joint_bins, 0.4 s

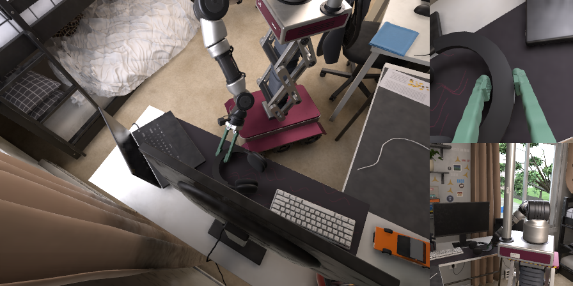R joints -15 93 41 91 14 -46 137, 506 471 31, 51 49 -71, 52 -83 -20, 32. Torso joints 367. Camera 565 867 926, -4 -46 -89, -96 26 -9

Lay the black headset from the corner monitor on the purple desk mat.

128 128 128 127 129 129 127 111 128
